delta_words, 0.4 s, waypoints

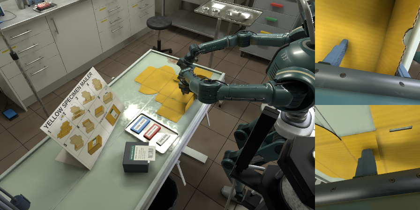R 145 886 1121, -38 92 -10, 77 25 -59, 0. L 200 889 951, 22 95 23, 85 -7 -52, 79. Base. Camera 909, 0 72 70, 100 0 0

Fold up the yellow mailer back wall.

R left 2 up 13 away 1 tipaway 1 tipright 1 open 40 L right 3 down 15 near 2 tipnear 2 tipright 2 open 1
